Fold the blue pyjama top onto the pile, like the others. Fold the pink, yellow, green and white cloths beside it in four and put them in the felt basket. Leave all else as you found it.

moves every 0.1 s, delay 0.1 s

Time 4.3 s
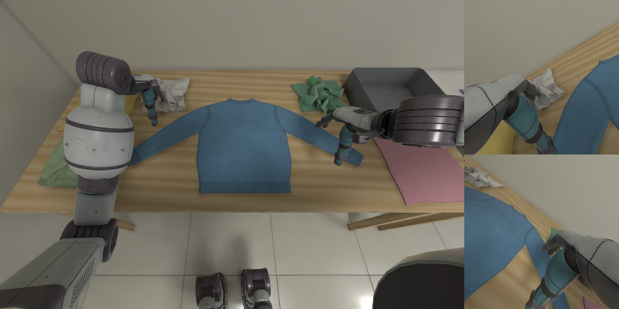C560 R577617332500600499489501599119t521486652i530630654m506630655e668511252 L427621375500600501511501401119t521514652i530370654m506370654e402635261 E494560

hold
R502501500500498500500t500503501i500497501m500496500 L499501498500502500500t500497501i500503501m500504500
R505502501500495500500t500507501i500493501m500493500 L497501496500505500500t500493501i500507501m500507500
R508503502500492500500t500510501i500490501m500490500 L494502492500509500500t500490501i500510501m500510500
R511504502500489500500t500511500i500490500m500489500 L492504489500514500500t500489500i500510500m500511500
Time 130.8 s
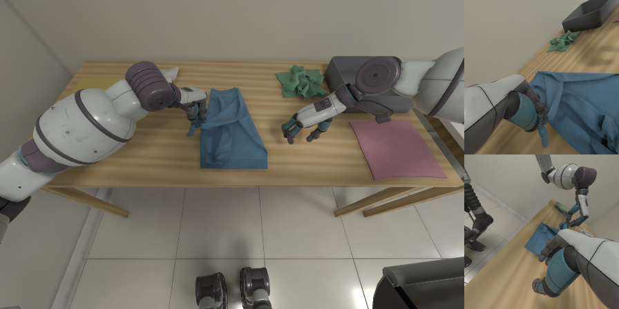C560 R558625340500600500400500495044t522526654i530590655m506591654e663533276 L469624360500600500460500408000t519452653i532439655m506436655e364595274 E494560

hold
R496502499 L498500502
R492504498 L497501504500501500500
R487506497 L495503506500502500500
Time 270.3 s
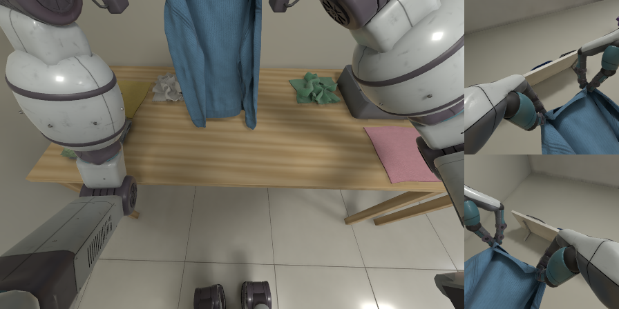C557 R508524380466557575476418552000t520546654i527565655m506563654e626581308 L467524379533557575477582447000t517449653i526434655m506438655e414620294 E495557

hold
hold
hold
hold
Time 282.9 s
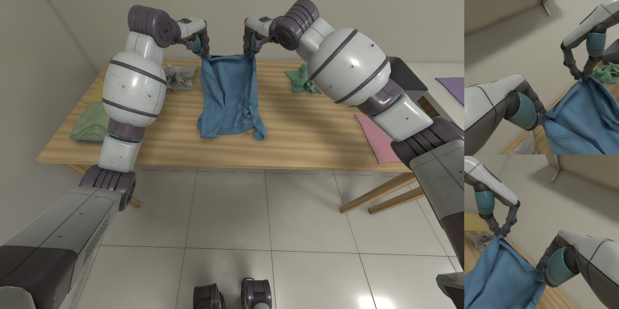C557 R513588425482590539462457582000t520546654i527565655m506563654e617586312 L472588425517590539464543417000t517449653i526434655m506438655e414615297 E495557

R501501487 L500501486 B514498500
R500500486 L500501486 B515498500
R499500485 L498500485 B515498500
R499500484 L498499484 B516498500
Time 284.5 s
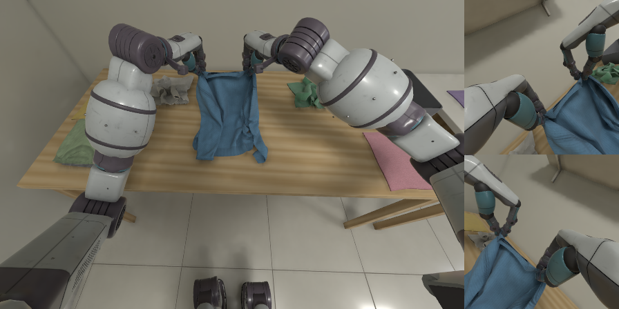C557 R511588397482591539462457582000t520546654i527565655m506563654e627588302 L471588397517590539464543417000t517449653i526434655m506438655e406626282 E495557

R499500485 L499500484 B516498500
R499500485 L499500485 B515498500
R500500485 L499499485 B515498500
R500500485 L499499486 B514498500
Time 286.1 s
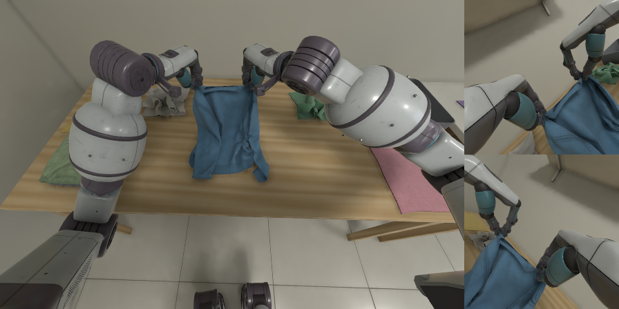C557 R511588378483591539462458582000t520546654i527565655m506563654e632590296 L470589378517591539464543417000t517449653i526434655m506438655e401631271 E495557

R500500498 B502500500
hold
hold
L500500499
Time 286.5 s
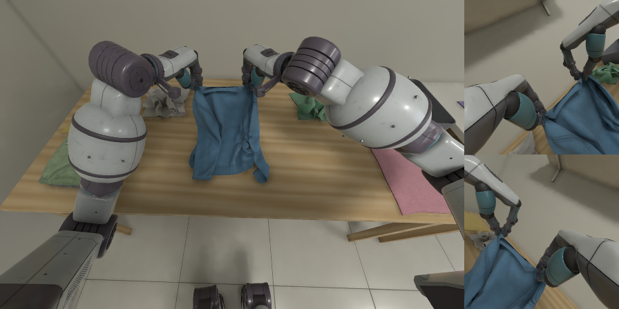C557 R511588377483591538462458582000t520546654i527565655m506563654e632590296 L470588377517591539464542417000t517449653i526434655m506438655e401631271 E495557

hold
hold
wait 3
R500503504499500500500 L500504504499500500500
R500508509498500499500 L500508509498500501500
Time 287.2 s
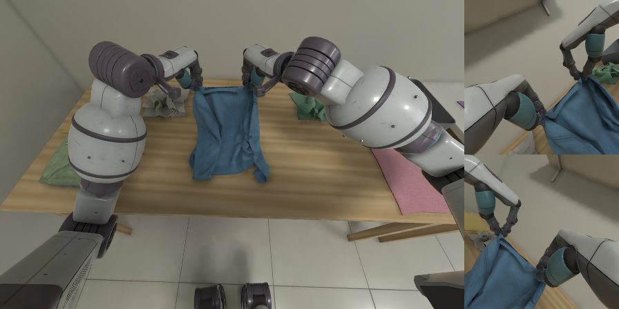C557 R511588377483591538462458582000t520546654i527565655m506563654e632590296 L470589377517591539464542417000t517449653i526434655m506438655e401631271 E495557

R500513515497500498500 L500513515496500502500
R500516519496500498500 L500516519495500502500
R500518520495500498500 L500517520495500502500
R500517520495500498500 L500517519496500502500
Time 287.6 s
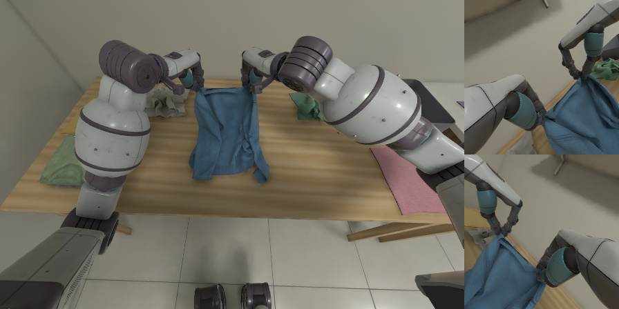C557 R511593382484593534461462584000t520546654i527565655m506563654e630591298 L470594382515593534463537415000t517449653i526434655m506438655e402630274 E495557

R500517520495500498500 L500517519496500502500
R500518520495500498500 L499517520495499502500
R500518520496500498500 L499517520495499502500
R500518520496500498500e492498509 L500518520495500503500
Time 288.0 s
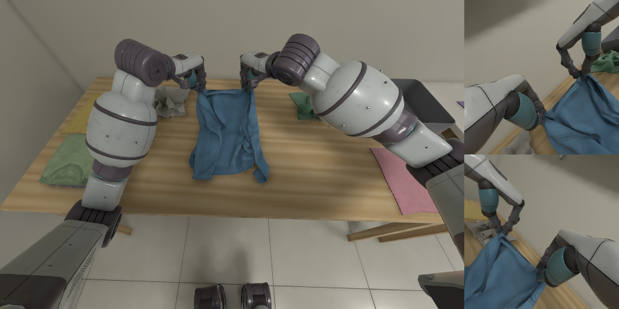C557 R510601391487595527460470587000t520546654i527565655m506563654e626592302 L470601391512595528463530412000t517449653i526434655m506438655e404628278 E495557

R501517520495500498500 L500517520496500503500
R500517520495500498500 L500517519496500502500
R500517520496500498500 L500518519495500502500
R500517520496500497500 L499518520495500502500
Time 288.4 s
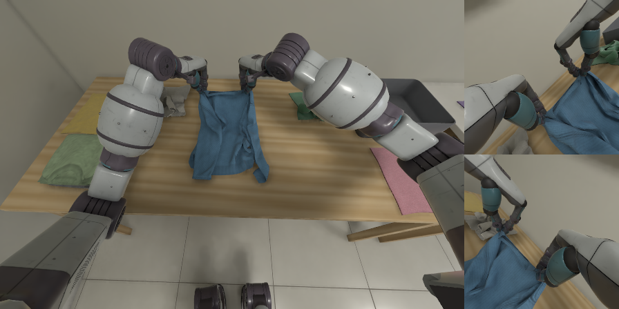C557 R510609399490597520459478589000t520546654i527565655m506563654e621591306 L470609399509597521462523410000t517449653i526434655m506438655e406625283 E495557

R500518521495500497500 L499517520496500502500
R500518520495500498500 L500517520496500502500
R501517520495500498500 L500518520495500502500
R501517520495500498500 L500518521495500503500
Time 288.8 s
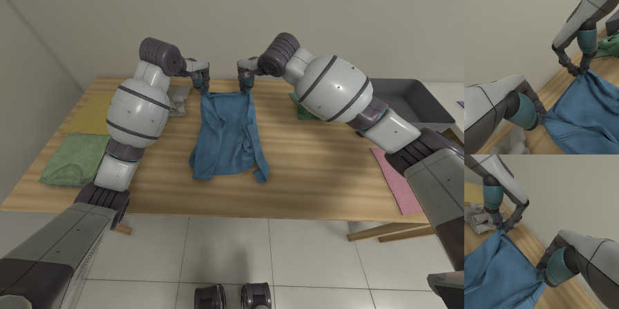C557 R510617407494599513458485590000t520546654i527565655m506563654e616591310 L470617407506599514461515409000t517449653i526434655m506438655e409622289 E495557

R500518521496500497500 L499517521496500503500
R500519521496500497500 L499517520496499502500
R500518521496500498500 L499518520495499502500
R500517520495500498500 L500518520495500503500
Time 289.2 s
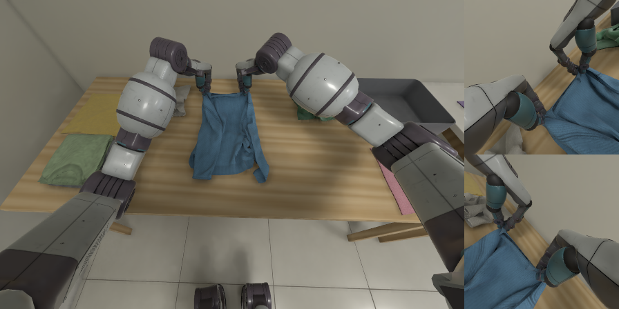C557 R510625416497600506458494590000t520546654i527565655m506563654e609591315 L470624415503600506461507408000t517449653i526434655m506438655e413618295 E495557

R500518520494500497500e482494513 L500518520495500503500
R500518520494500497500 L500518520494500503500
R500517521493500496500 L499518521493500504500
R500519521492501496500 L500518522492500504500
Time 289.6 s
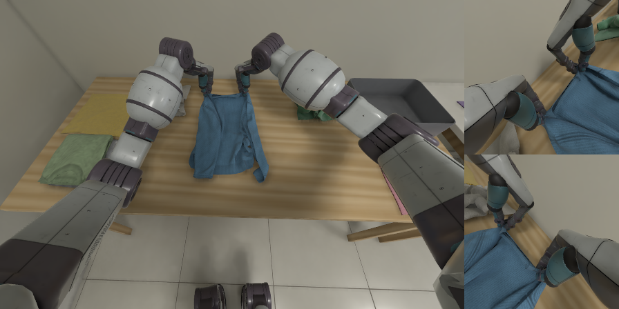C557 R510632424501600497458503590000t520546654i527565655m506563654e600590320 L470632424499600497461497408000t517449653i526434655m506438655e418613302 E495557

R500518522493501496500 L500518521492500504500
R500518520493500496500 L500517520493500504500
R500514516494500496500 L499514516494500503500
R500510511496500497500 L500510511496500502500
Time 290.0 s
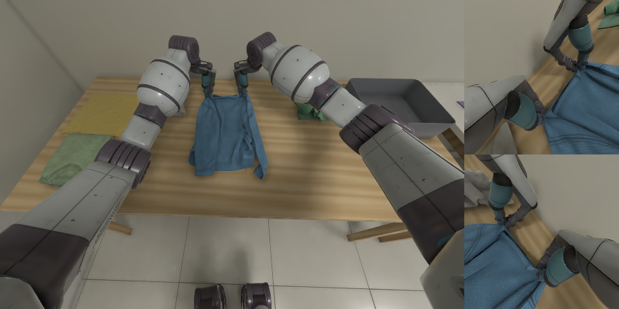C557 R510640432506599485459516590000t520546654i527565655m506563654e587587327 L470640432494599485461484409000t517449653i526434655m506438655e426603312 E495557

R501505506 L499506506498500502500
hold
R501500500500500500500
hold
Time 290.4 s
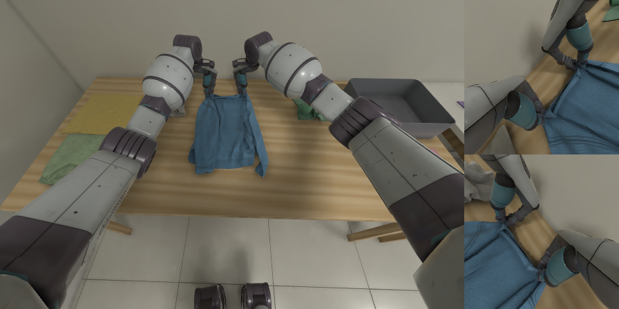C557 R510643435509598481459521589000t520546654i527565655m506563654e582585330 L470643435492598481462479410000t517449653i526434655m506438655e430598316 E495557

hold
hold
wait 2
R501501500t504530488
R501501501t503519492i502488495m500500498 L498500502t507484494i503512495m500502497
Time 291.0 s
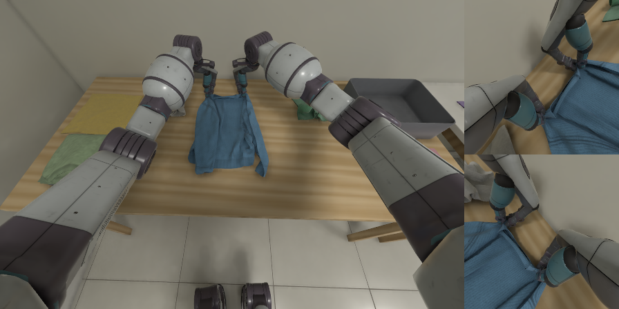C557 R509643436508598481459521589000t520546654i527565655m506563654e582585330 L470643435492598481462479410000t517449653i526434655m506438655e430599316 E495557

R501501502501500500500t502498498i503509500m500513500 L498501503501500500500t505506499i503492499m500487500
R501500503t501483499i503520500m500518500 L499501504t504521500i503482500m500472502
R501501503t500479500i502522499m500523501 L499501503501500500500t503525501i501479499m501478499
R500500504501500500500i501518499m500515501 L500499504t501521501i500483500m501486499
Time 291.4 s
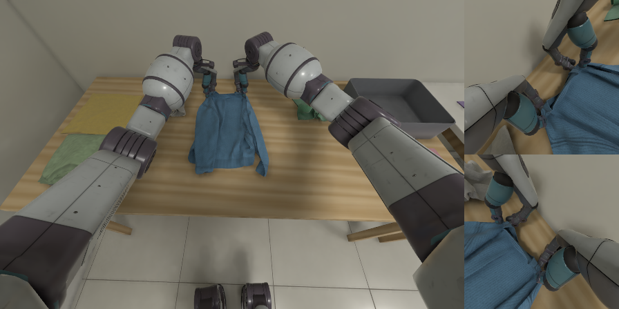C557 R510643437508598482459520589018t522539652i530577655m506577654e582586330 L470643436492598482462480410019t521460653i530423655m505419656e430598316 E495557

R500500504501500501500t500493501i500508500 L499500504501500499500t500508500i500493499
R500500504501500501500i500502500 L499500504i500498500m500499500
R500501504 L499501503501500500500t500499500
R500501503501500500500t500501500i500499500 L500500504501500500500
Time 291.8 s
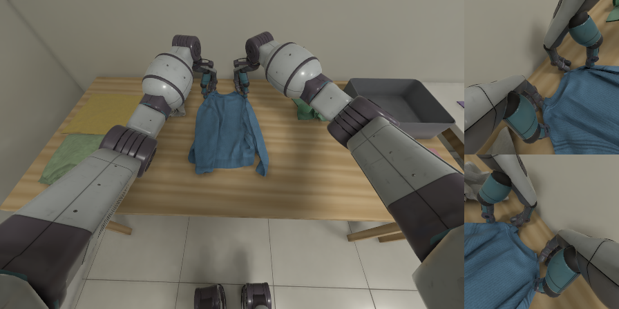C557 R510643438507598483459519589041t521527653i530589655m506588655e581585330 L469643438493598483461481410041t521473653i530411654m506412655e431597316 E495557

R500500503 L500500503
R501500502 L500500502
L500500501501500500500
hold
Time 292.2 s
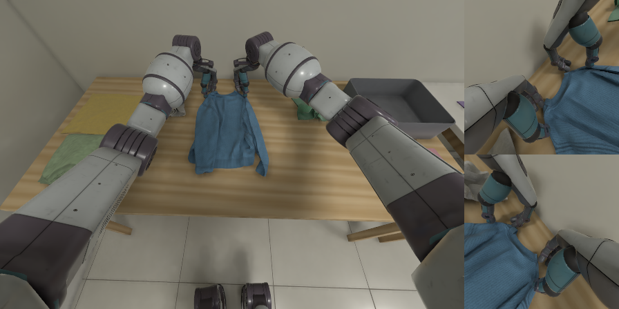C557 R510643440507598484459518589040t521528653i530588655m506588655e580585330 L469643439493598484461482409041t521473653i530411654m506411655e431597317 E495557

L500500500
hold
R500499501501500500500 L500499501
R500492507503500501500 L499492507503500498500
R501483513506499503500 L497483512505500497500
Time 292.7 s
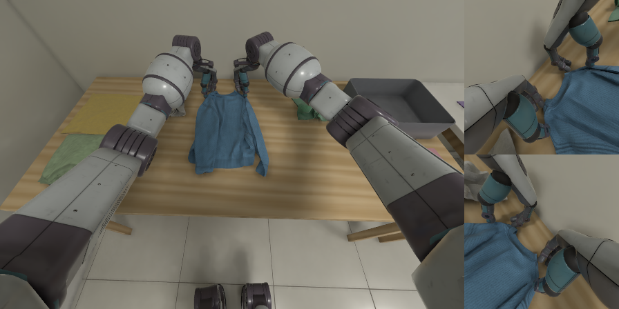C557 R510643440507598484459517589040t521528653i530588655m506588655e580585330 L469643439493599484461483409041t521473653i530411654m506411655e431597317 E495557

R504475511507498504500 L494475510507501497500
R508471504507496503500e521494497 L491471503507503497500
R514470492505494502500e531494493 L485471490505505498500
R520470481503492502500 L480471479503506498500
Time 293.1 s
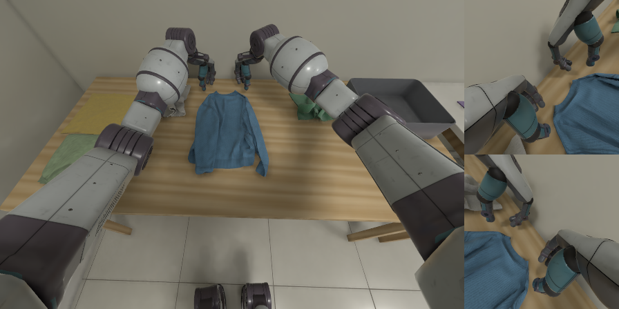C557 R512634444504600493455508589040t521528653i530588655m506588655e585583330 L467634443497600493459493409041t521473653i530411654m506411655e427597316 E495557

R527473472502491502500 L475473469502506499500
R531476466501491502500 L471476462501506499500
R532480461500492502500 L470480458501507499500
R531483460500492501500 L471484457501507498500
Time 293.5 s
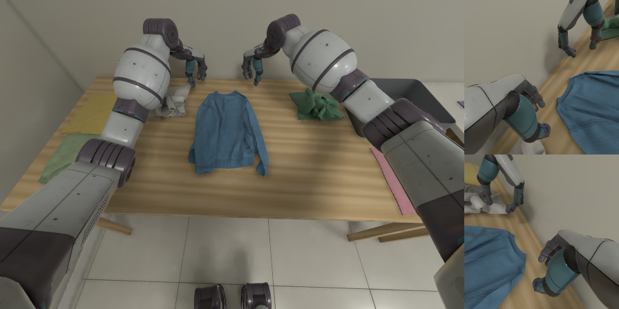C557 R522622433502600499445502583040t521528653i530588655m506588655e603583323 L457622432498600499451498413041t521472653i530411654m506411655e414603308 E495557

R529490460500491501500e543497472 L474490458500507498500
R526495462500491501500e540497472 L477496461499506499500
R524499463499492501500e535498473 L480499464499506500500
R523501464499492501500e531498473 L482501465498506500500
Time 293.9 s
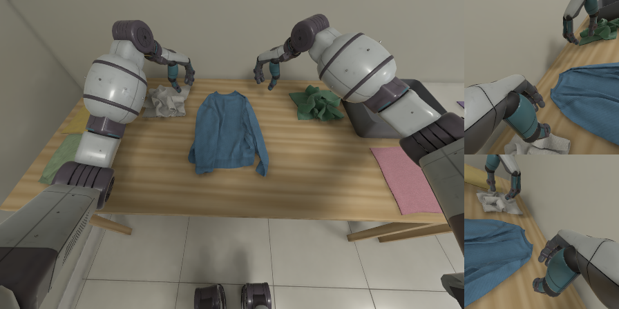C557 R534617417501600501435500576040t521528653i530588655m506588655e622582311 L446617414500600502443501418041t521472653i530411654m506411655e400610296 E495557

R522500463499493500500e530496473 L484501465498506500500
R521501462498493500500e529495472 L484502464498506500500
R521502461498492500500e529494471 L484502463498507500500
R521501461499492500500 L485501464499506499500
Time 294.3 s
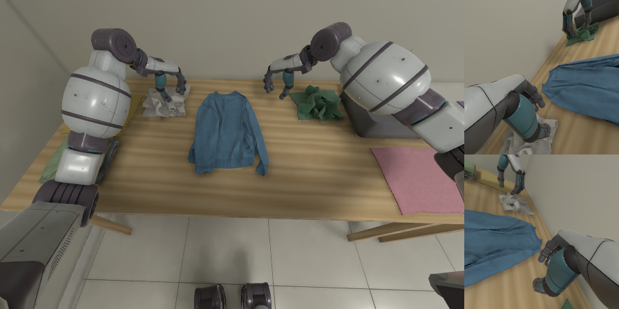C557 R543617401500600501427500568040t521528653i530588655m506588655e636581299 L439617399499600501436501423041t521472653i530411654m506411655e391615285 E495557

R520503459499493500500 L486503462499506499500
R519502458498493501500 L487503461499506500500
R519502457498492500500 L487502461498506500500
R519504457499492500500 L487504460498506500500
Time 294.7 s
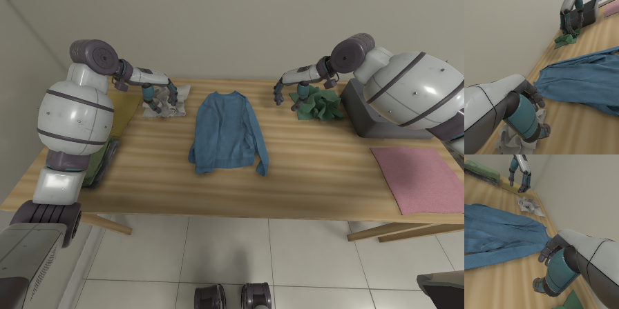C557 R552618384500600501420499560040t521528653i530588655m506588655e648577285 L433618383500600502429501429041t521472653i530411654m506411655e382618273 E495557

R518504456499492500500 L487504460499506500500
R517504455499492500500 L489505458499506500500
R516505454499493500500e523473465 L490505457498506500500
R516506455498493500500e521471466 L491506458498506500500
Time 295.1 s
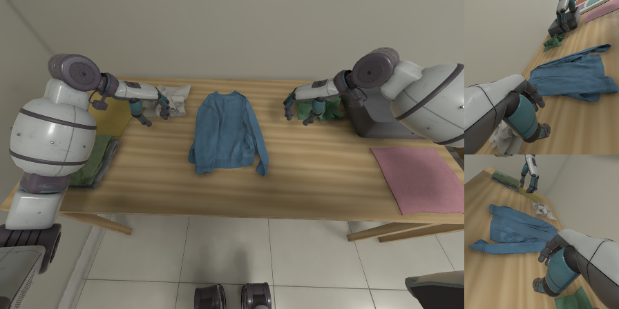C557 R560619365500600501413500550040t521528653i530588655m506588655e659569270 L428619366500600502423501436041t521472653i530411654m506411655e374619259 E495557

R513505463498494500500e516473473 L492505466499505500500
R509505473499495500500e511481480 L494504476499504500500
R504503486 L497504487
R501502496
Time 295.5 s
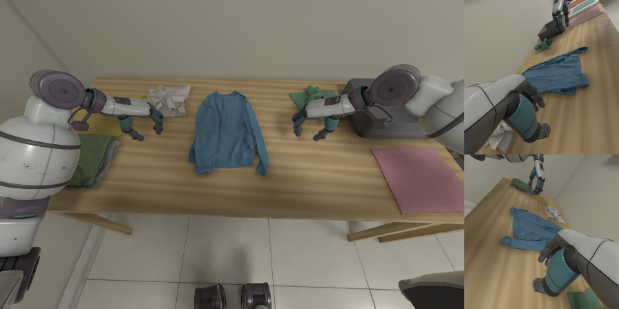C557 R565620349500600501409500542040t521528653i530588655m506588655e666558259 L425620351500600502419501441041t521472653i530411654m506411655e368620246 E495557

hold
hold
L510499497499502500500t500502500i500498500m500498500
L521498494499503500500t500503500m500497500
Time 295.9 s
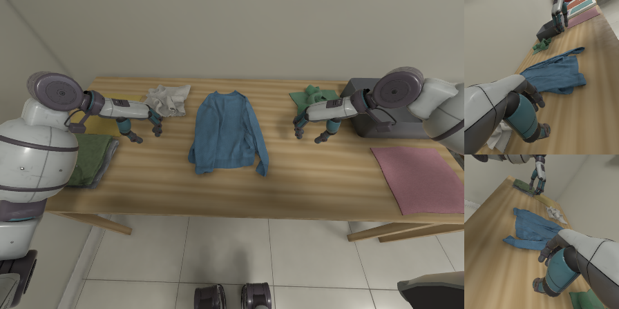C557 R565621348500600500409500542040t521528653i530588655m506588655e666557257 L425621350500600501419500442041t521472653i530411654m506411655e367619245 E495557

L533499492500504500500i500498500
R501500500 L542499490500506500500
L546498488500507500500e519510513
L546498488500506500500
